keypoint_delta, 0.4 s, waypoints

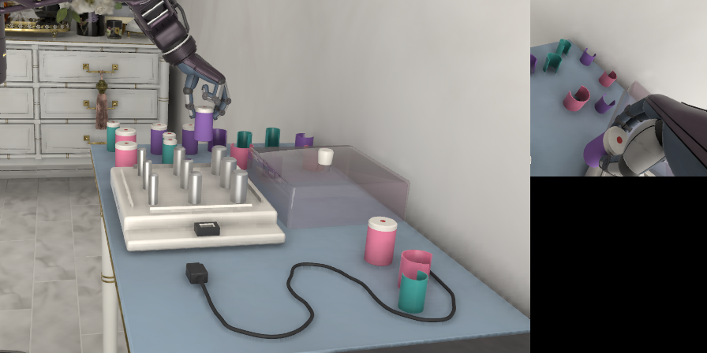R -94 284 1287, 1 100 1, 96 -1 26, 28, tips 13 17 105, 20 58 105, 5 57 105, -8 34 50, -18 33 45. Base. Camera 418, 2 30 95, 100 -7 0

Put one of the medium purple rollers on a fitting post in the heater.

R504477396514500502485501494t501518496i499492498m499491496r500501498l500501498
